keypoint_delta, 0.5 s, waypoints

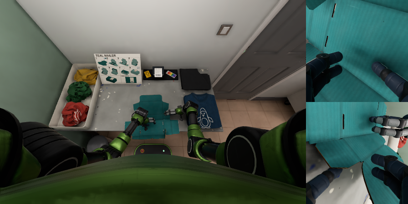R 126 959 335, -86 50 -4, -49 -85 -18, 44, tips 0 -32 146, 12 30 146, -12 30 146. L -19 986 256, 52 85 3, -81 51 -29, 45, tips 0 32 146, 12 -30 147, -12 -30 147. Base. Head 0 65. Camera 1022, 0 90 43, 100 0 0

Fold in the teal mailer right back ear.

R454463463512512473501506488t500500500i500500500m500500500 L498508496483510494517488507t500521501i500500500m500500500 B500500500 E500499
